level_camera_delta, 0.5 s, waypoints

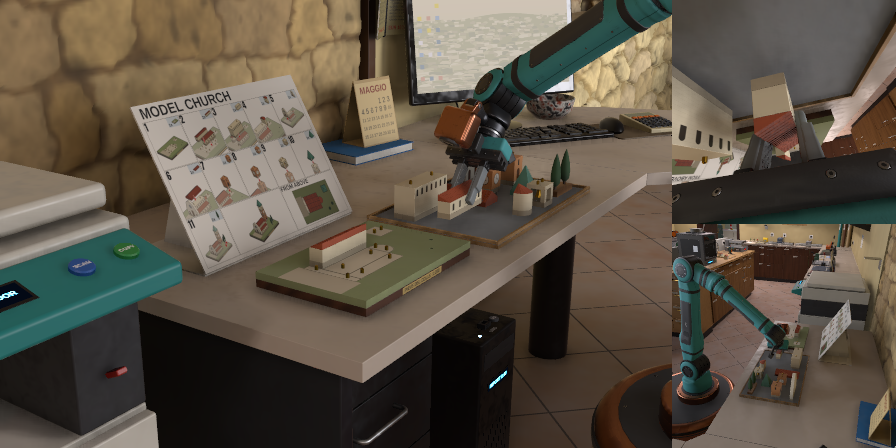R 232 472 1620, -38 75 -54, 81 -1 -58, 26. Camera 535, 0 31 95, 100 1 0

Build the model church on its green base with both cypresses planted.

R393473331500500501488
